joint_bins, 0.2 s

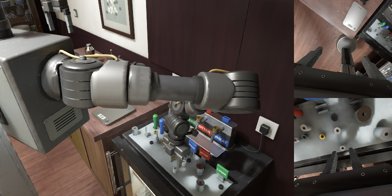R joints 79 60 -124 119 -53 -24 -15, 337 -391 69, 0 0 -100, -38 -92 0, 33. L joints 170 15 -145 121 -32 54 -173, 384 187 560, 0 0 -100, 0 -100 0, 110. Torso joints 938. Base. Camera -228 -616 766, 72 45 -53, 50 -86 -4

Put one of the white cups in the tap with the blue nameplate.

120 124 128 120 136 126 122 76 128 128 128 128 128 128 128 255 128 128 128 128
